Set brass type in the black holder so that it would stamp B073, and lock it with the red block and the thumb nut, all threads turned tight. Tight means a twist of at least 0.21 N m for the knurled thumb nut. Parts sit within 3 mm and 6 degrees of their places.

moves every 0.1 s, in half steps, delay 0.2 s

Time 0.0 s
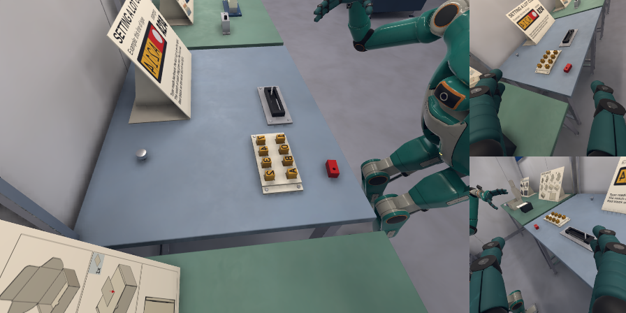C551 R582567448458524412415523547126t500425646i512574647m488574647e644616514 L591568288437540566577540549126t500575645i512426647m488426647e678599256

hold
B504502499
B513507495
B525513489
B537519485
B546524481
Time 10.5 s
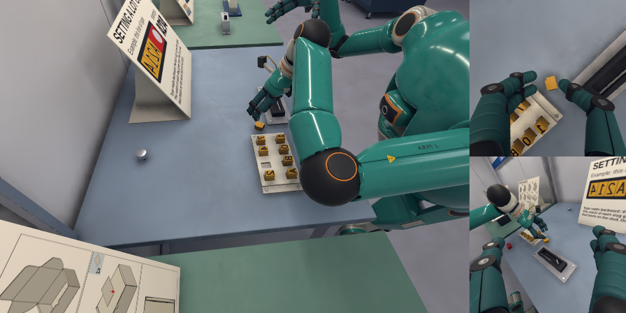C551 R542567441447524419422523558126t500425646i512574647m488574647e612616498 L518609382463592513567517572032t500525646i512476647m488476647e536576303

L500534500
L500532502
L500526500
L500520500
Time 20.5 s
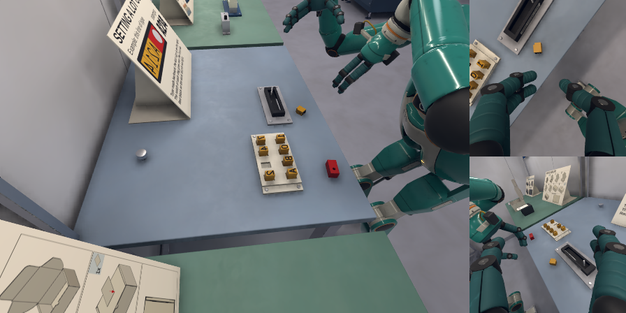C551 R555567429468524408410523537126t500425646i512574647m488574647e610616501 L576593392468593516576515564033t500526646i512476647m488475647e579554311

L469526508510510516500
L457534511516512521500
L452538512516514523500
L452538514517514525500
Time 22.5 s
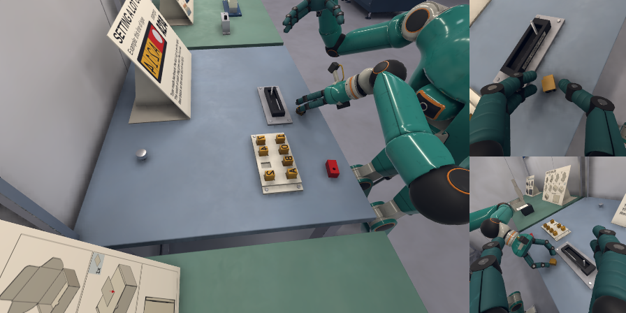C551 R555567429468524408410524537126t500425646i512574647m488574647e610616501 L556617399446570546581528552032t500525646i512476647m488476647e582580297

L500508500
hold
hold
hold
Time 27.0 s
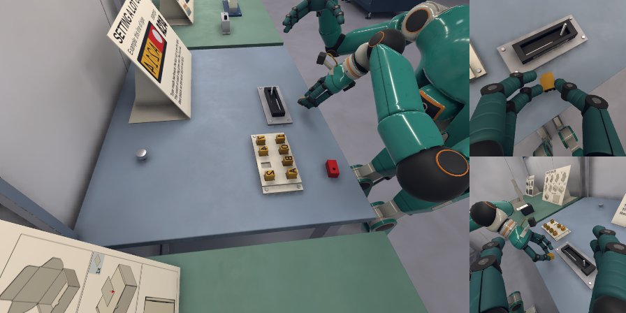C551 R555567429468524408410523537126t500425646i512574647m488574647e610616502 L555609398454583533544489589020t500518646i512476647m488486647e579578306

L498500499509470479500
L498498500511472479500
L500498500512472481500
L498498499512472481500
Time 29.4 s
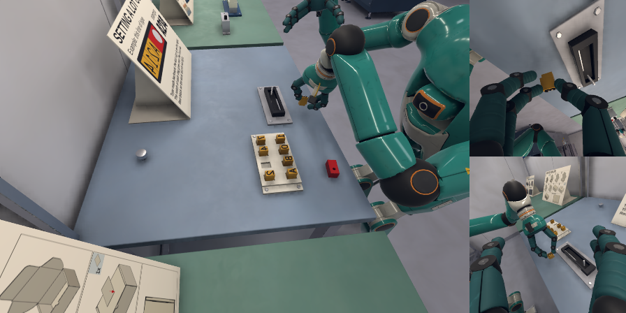C551 R555567429468524408410524537126t500425646i512574647m488574647e610616501 L553609397495590543411476540020t500518646i512476647m488486647e581593311

hold
hold
L502500500500500500500
hold
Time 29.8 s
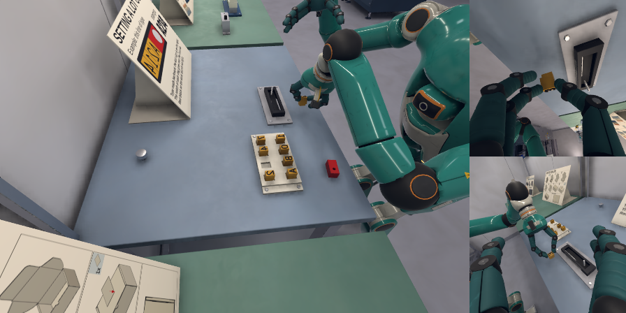C551 R555567429468524408410524537126t500425646i512574647m488574647e610616501 L553609397497588546404484524020t500518646i512476647m488486647e582594310

hold
L498508500
L498518499502502501500
L499528496
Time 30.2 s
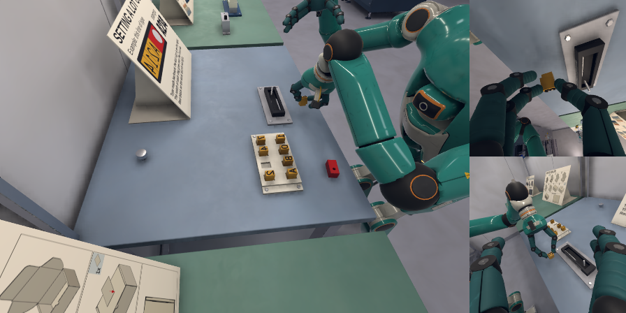C551 R555567429468524408410524537126t500425646i512574647m488574647e610616501 L553609397497588546404484524020t500518646i512476647m488486647e582594310

L499532496500504502500
L498528499
L498520500
L500512500
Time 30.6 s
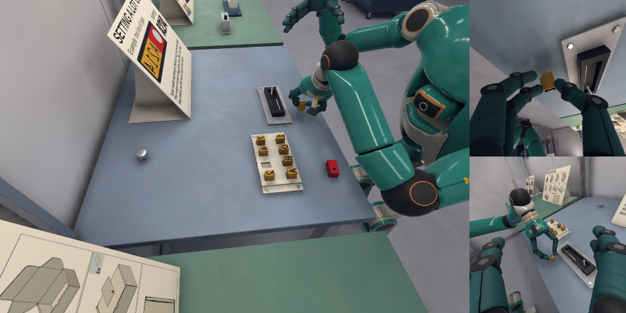C551 R555567429468524408410524537126t500425646i512574647m488574647e610616501 L553615396497588547405483526020t500518646i512476647m488486647e583598309

L502508500
hold
hold
hold
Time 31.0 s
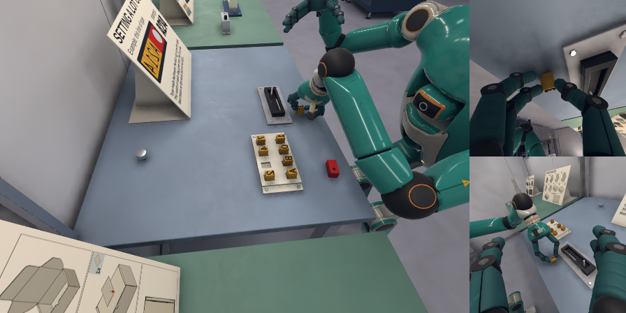C551 R555567429468524408410524537126t500425646i512574647m488574647e610616501 L553618396498588547405483526020t500518646i512476647m488486647e584600308

Lt500515499m500487500
Lt500517498m500488499
Lt500516497m500489498
Lt500504500m500493500
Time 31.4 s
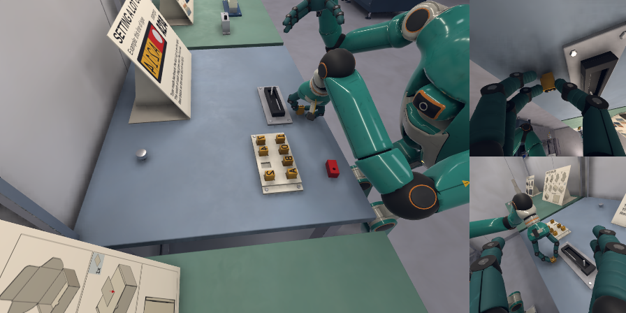C551 R555567429468524408410523537126t500425646i512574647m488574647e610616501 L553618396497588547405483526023t500521646i512476647m488486647e584600308

Lt500495501m500498501
Lt500492501m500500501
hold
Lt500496500
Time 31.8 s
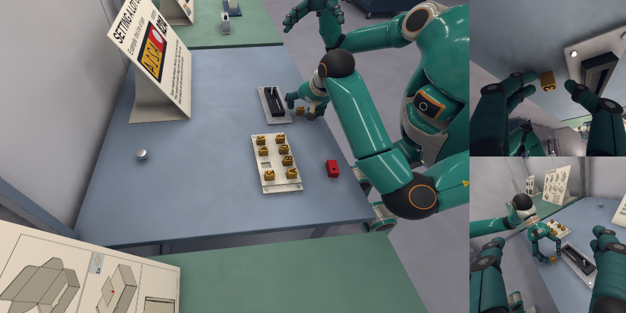C551 R555567429468524408410524537126t500425646i512574647m488574647e610616501 L553618396498588547405483526041t500533645i512476647m488474646e584600308

Lm500501500
hold
hold
L500488500
L500472500
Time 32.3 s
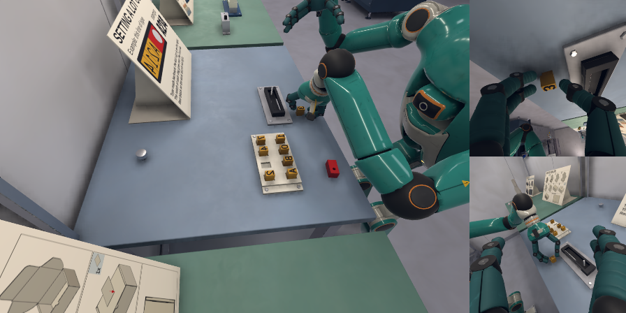C551 R555567429468524408410524537126t500425646i512574647m488574647e610616501 L553618396498588547405483526033t500526645i512476647m488475647e584600308

L500454500
L500440500
L500428500
L500424500
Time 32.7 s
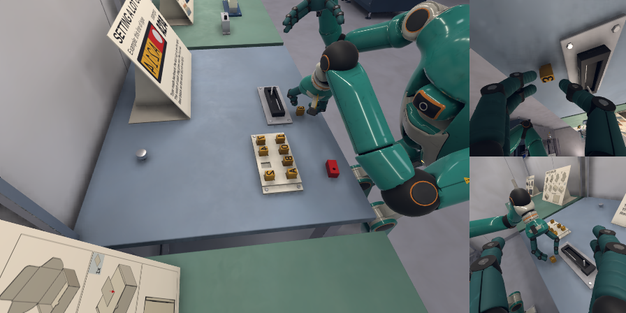C551 R555567429468524408410524537126t500425646i512574647m488574647e610616501 L553612396497588547405483526033t500526645i512476647m488475647e583596309

L500432500
L500448500
L500472500
L500490500
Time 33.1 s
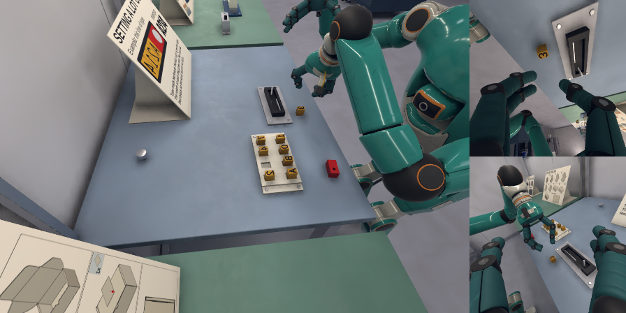C551 R555567429468524408410523537126t500425646i512574647m488574647e610616501 L553598396497588547405483526033t500526645i512476647m488475647e579586311

hold
hold
B500501499
B500504494
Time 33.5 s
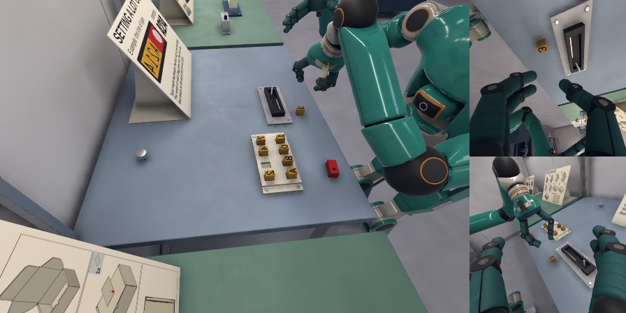C551 R555567429468524408410524537126t500425646i512574647m488574647e610616501 L553593396497588547405483526033t500526645i512476647m488475647e579584312

B499511484
B498518474
B497525465
B496529459
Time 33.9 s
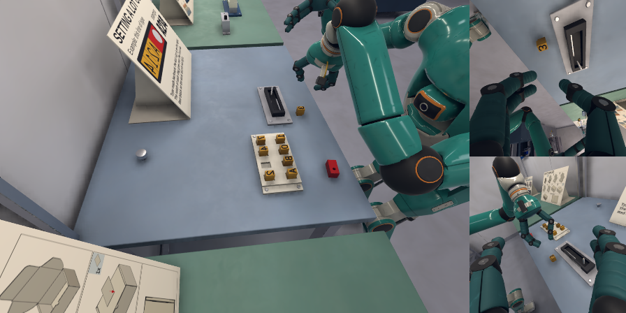C551 R557568430465524409411524540126t500425646i512574647m488574647e613616501 L553593397499588547406483529033t500526645i512476647m488475647e578584312

B496532455
B496531455
B497529458
B497525464
